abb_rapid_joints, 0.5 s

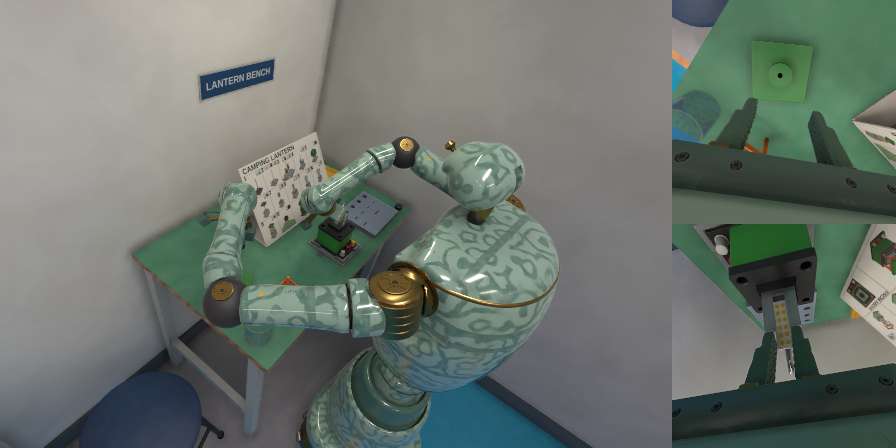R joints 108 -9 -119 78 144 -135 30, 466 -58 174, 12 -70 -71, 98 20 -2, 18. L joints 79 49 -72 93 117 -115 -58, 518 289 145, 0 0 -100, 67 -74 0, 58. Torso joints 324. Base. Camera -41 649 923, 43 -60 -67, -68 -70 20
T_ROB_R: MoveAbsJ [107.7,-9.3,-118.6,78.0,143.6,-134.9,30.3], vmax, fine, tool0;
T_ROB_R: g_MoveTo 18.0;
T_ROB_L: MoveAbsJ [78.7,48.9,-71.9,92.9,116.5,-115.5,-57.8], vmax, fine, tool0;
T_ROB_L: g_MoveTo 58.4;
Set_torso [323.8];
Set_base [0.0,0.0,0.0];

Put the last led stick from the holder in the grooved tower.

T_ROB_R: MoveAbsJ [105.9,-9.2,-118.8,77.6,141.6,-134.0,30.0], vmax, fine, tool0;
T_ROB_R: g_MoveTo 14.1;
T_ROB_L: MoveAbsJ [78.7,48.8,-71.9,92.7,116.6,-115.5,-57.9], vmax, fine, tool0;
Set_base [0.0,0.2,0.0];
